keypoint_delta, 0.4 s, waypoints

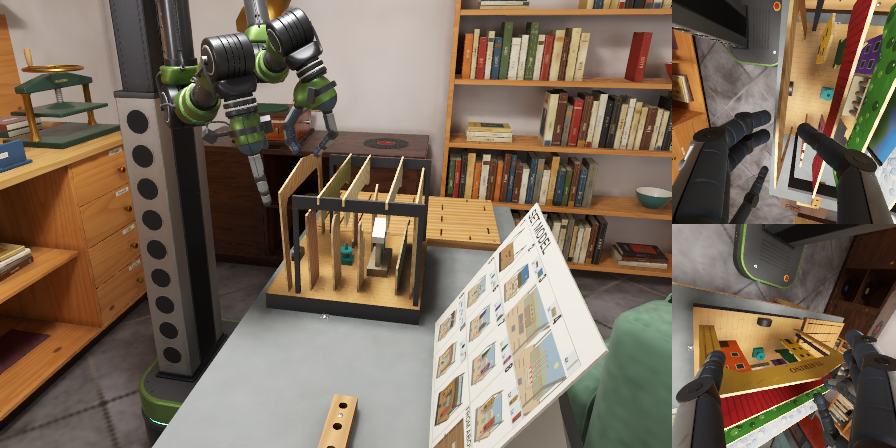R -149 280 980, 11 83 55, -19 -53 83, 126, tips 0 -75 146, 12 74 147, -12 74 146. L -62 254 1060, -17 98 2, 96 17 -20, 29, tips 0 23 145, 12 -22 147, -12 -22 146. Base. Camera 529, 0 38 93, 100 0 0

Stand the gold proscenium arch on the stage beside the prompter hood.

R500500500500498504502502496t500500500i500500500m500500500 L588501626417474427430455448t500500500i500500500m500500500 B500500500
